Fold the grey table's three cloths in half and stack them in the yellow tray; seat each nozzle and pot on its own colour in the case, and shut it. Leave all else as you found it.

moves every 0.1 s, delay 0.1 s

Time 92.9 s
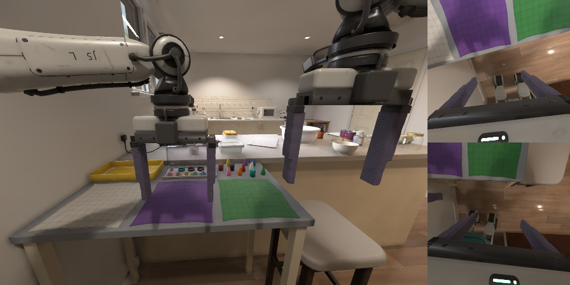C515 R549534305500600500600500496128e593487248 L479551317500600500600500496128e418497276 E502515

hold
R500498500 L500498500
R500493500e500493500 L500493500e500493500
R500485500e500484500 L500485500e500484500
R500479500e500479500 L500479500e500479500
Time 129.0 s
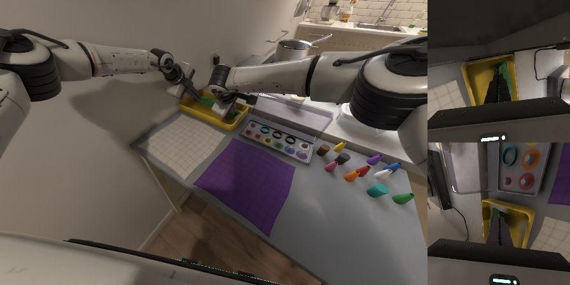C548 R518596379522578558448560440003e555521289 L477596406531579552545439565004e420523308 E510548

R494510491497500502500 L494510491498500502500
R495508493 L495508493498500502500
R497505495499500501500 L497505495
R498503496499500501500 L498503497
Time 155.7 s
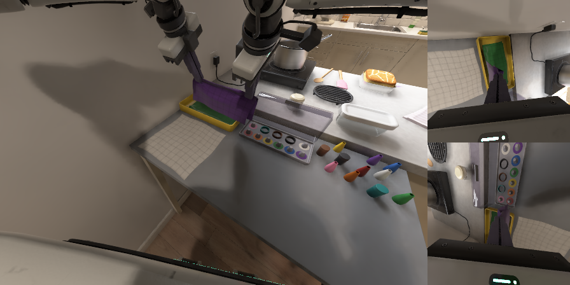C548 R525559355515587547445546431002e574498279 L484559382525588541550453573002e416502300 E510548

R490500532507501497500 L490500532507500497500
R492500531507501497500 L492501532506500497500
R495500530507501497500 L496501531507500497500
R498501530507501496500 L498501530507500496500
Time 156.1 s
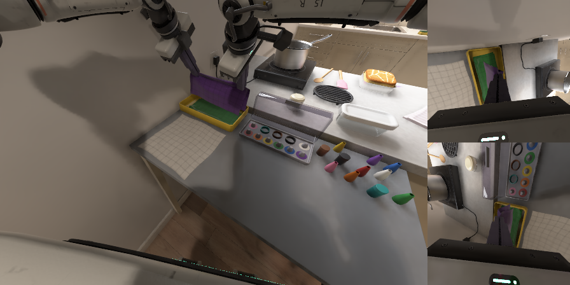C548 R521560369520582554446555436002e563502283 L480559396529583548547444568002e417507303 E510548

R502502529507501496500 L501501528507500496500e509509507
R505503528507501496500 L505502527507500496500
R508503526507501496500 L509503526507500496500
R509504524506501497500 L509505524506500496500
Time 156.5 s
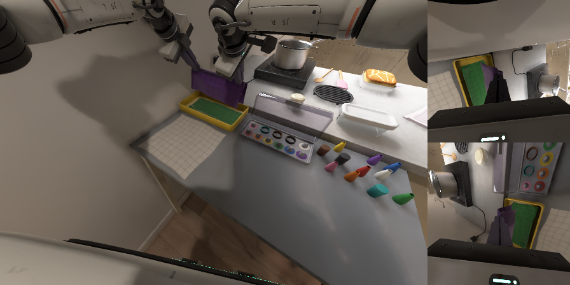C548 R523560381526575561449564443002e556507285 L481560409534576556544435562002e422512306 E510548

R509506521505501497500 L509507521505500497500
R508508518505501497500 L508508518505500497500
R507510514504500498500 L507509515504500498500
R505511511503500499500 L506510511503500498500
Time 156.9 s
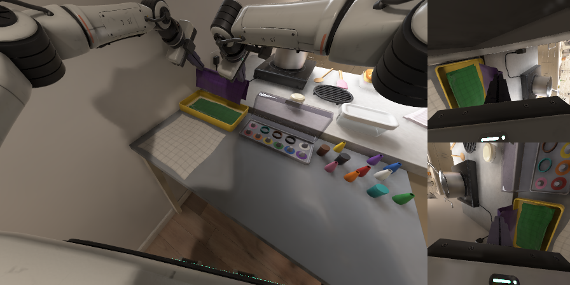C548 R526563390530569566451570449002e553512287 L485563417538570561541428557002e427519309 E510548

R504512507 L505512508
R503512505501500499500 L503512505
R502510504 L502510504
R502508503 L502508503
